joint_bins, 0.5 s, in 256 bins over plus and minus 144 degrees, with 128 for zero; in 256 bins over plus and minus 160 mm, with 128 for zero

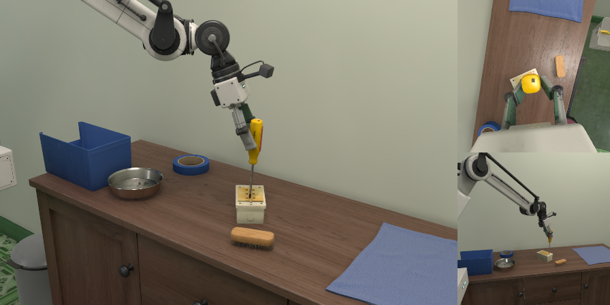R joints -36 39 124 -5 69 16, 703 459 208, 34 14 -93, 36 -93 -1, 28. Torso joints 345. Base. Camera 1280 -412 576, -56 75 -35, 80 60 1

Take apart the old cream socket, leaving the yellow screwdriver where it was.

125 136 121 118 145 181 0 128 128 128 128
